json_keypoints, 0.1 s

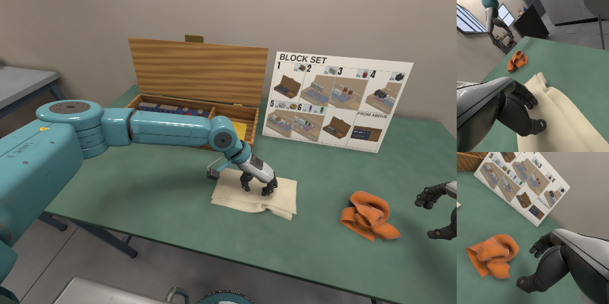R 388 -371 114, 0 0 -100, 98 -17 0, 56, tips 15 11 124, 21 82 126, 4 82 125. L 437 -7 16, 0 -1 -100, 0 100 -1, 35, tips 16 -22 124, 21 -71 125, 4 -72 126. Base. Head 12 48. Camera 149 17 492, 66 14 -74, 21 -98 0
{"right": {"points": [387.9, -371.8, 234.2, 350.4, -364.8, 114.3, 425.2, -377.9, 114.2], "thumb": [15.2, 11.5, 124.2], "index": [21.0, 82.4, 125.5], "middle": [4.0, 82.4, 125.2]}, "left": {"points": [437.0, -6.5, 136.0, 436.9, 20.2, 15.9, 437.0, -34.6, 16.2], "thumb": [15.5, -21.7, 124.2], "index": [21.0, -71.3, 125.4], "middle": [4.3, -71.6, 125.7]}, "base": [0.0, 0.0, 0.000], "head": [0.211, 0.836]}

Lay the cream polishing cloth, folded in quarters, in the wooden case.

{"right": {"points": [388.0, -371.7, 234.3, 350.3, -364.7, 114.3, 425.3, -377.9, 114.2], "thumb": [15.3, 11.1, 124.1], "index": [21.0, 82.7, 125.5], "middle": [4.1, 82.5, 125.1]}, "left": {"points": [436.8, -5.6, 132.0, 436.7, 21.1, 11.9, 436.8, -33.5, 12.2], "thumb": [15.5, -21.4, 124.8], "index": [21.2, -71.6, 125.4], "middle": [4.3, -71.5, 125.7]}}
